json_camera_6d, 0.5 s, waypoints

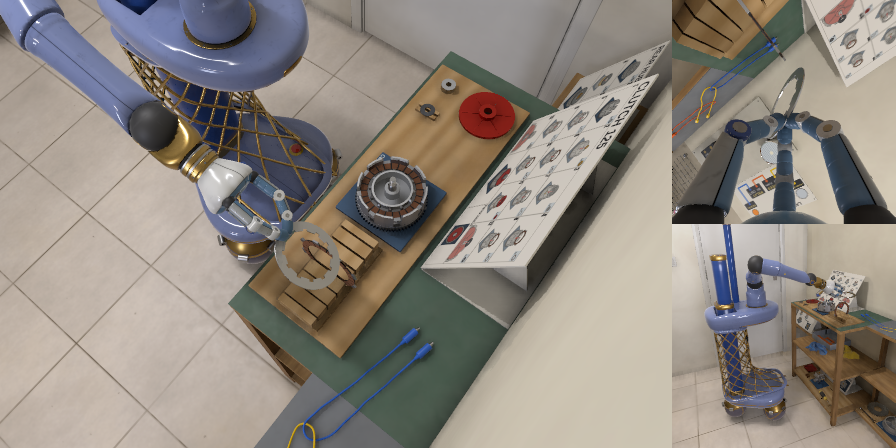R -87 12 881, 76 64 11, 47 -42 -78, 0, tips 0 -7 146, 6 5 146, -6 5 146. Base. Camera 1838, -5 -41 -91
{"arm": {"position": [-0.087, 0.012, 0.881], "rotation": [0.454, -0.639, 0.621, 0.467, -0.423, -0.776], "gripper": 0.000, "thumb": [0.000, -0.007, 0.146], "index": [0.006, 0.005, 0.146], "middle": [-0.006, 0.005, 0.146]}, "base": [0.000, 0.000, 0.000]}

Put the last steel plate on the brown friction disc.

{"arm": {"position": [0.037, -0.104, 0.984], "rotation": [0.316, -0.872, 0.373, 0.233, -0.310, -0.922], "gripper": 0.013, "thumb": [0.000, 0.014, 0.133], "index": [-0.007, -0.013, 0.133], "middle": [0.006, -0.014, 0.133]}, "base": [0.000, 0.000, 0.000]}
